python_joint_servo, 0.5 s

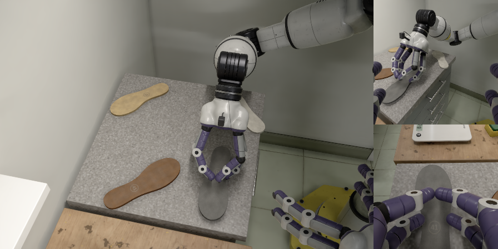R joints 48 35 -39 115 64 -80 91, 737 -115 59, 38 57 -73, 83 -56 0, 0, tips 29 -13 231, 29 11 230, -29 34 235, -29 -35 234. L joints 36 28 -6 117 -74 89 -123, 575 144 258, -4 -96 -29, -100 5 -3, 202, tips 29 117 235, 29 -117 234, -29 -117 234, -29 117 234. Torso joints 586. Camera 1041 451 1100, -22 -59 -78, -93 37 -1
right.servo_j([0.836, 0.607, -0.678, 2.005, 1.120, -1.388, 1.585])
right.gripper.move(0.000)
right.move_thumb(0.029, -0.013, 0.231)
right.move_index(0.029, 0.011, 0.230)
right.move_middle(-0.029, 0.034, 0.235)
right.move_ring(-0.029, -0.035, 0.234)
left.servo_j([0.632, 0.485, -0.106, 2.039, -1.295, 1.547, -2.146])
left.gripper.move(0.202)
left.move_thumb(0.029, 0.117, 0.235)
left.move_index(0.029, -0.117, 0.234)
left.move_middle(-0.029, -0.117, 0.234)
left.move_ring(-0.029, 0.117, 0.234)
torso.move(0.586)

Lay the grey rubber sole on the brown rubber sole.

right.servo_j([0.888, 0.597, -0.663, 2.005, 1.153, -1.434, 1.607])
right.move_thumb(0.029, -0.013, 0.230)
right.move_index(0.029, 0.011, 0.229)
right.move_middle(-0.029, 0.019, 0.230)
right.move_ring(-0.029, -0.020, 0.230)
